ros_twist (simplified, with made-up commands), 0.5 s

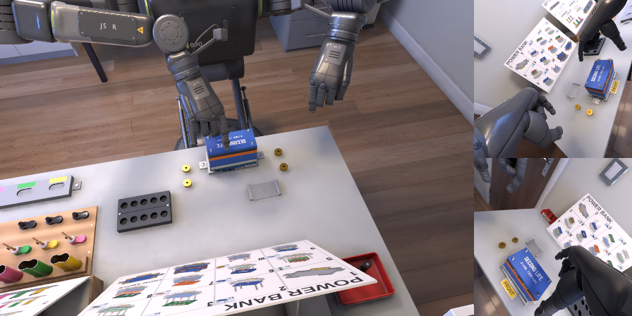R 436 -38 140, 1 0 -100, 93 36 1, 72, tips 15 -13 123, 15 105 123, 6 43 78, -10 40 67, -21 40 59. L 444 201 187, 0 0 -100, -84 54 0, 15, tips 15 -26 124, 15 -68 125, 6 -43 74, -10 -40 66, -21 -39 59. Base. Camera 899 -52 669, -57 8 -82, 19 98 -3

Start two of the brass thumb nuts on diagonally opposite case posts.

right_twist: {linear: {x: 0.002, y: -0.051, z: -0.005}, angular: {x: -0.01, y: 0.00, z: 0.51}}
right_gripper: {position: 0.050}
right_thumb: {thumb_x: 0.000, thumb_y: 0.028, thumb_z: 0.003}
right_index: {index_x: 0.000, index_y: -0.040, index_z: 0.003}
right_middle: {middle_x: -0.001, middle_y: 0.001, middle_z: -0.004}
right_ring: {ring_x: 0.000, ring_y: 0.000, ring_z: 0.000}
right_little: {little_x: 0.000, little_y: 0.000, little_z: 0.000}
left_twist: {linear: {x: 0.029, y: -0.043, z: -0.032}, angular: {x: -0.01, y: 0.00, z: -0.40}}
left_gripper: {position: 0.016}
left_thumb: {thumb_x: 0.000, thumb_y: 0.002, thumb_z: 0.000}
left_index: {index_x: 0.000, index_y: -0.003, index_z: 0.000}
left_middle: {middle_x: 0.000, middle_y: 0.000, middle_z: 0.000}
left_ring: {ring_x: 0.000, ring_y: 0.000, ring_z: 0.000}
left_little: {little_x: 0.000, little_y: 0.000, little_z: 0.000}
cmd_vel: {linear: {x: 0.000, y: 0.000}, angular: {z: 0.000}}
